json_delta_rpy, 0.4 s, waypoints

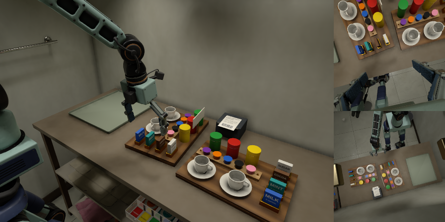R 373 -310 1002, 16 -2 -99, -2 -100 1, 138. Base. Camera -111 -747 1424, 71 51 -49, 58 -81 -1

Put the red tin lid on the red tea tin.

{"arm": {"position": {"x": -62.5, "y": 54.7, "z": -2.7}, "rotation": {"roll": 0.9, "pitch": 7.9, "yaw": -0.1}}, "base": {"forward": 0.0, "left": 0.1, "turn_left": 0.0}}
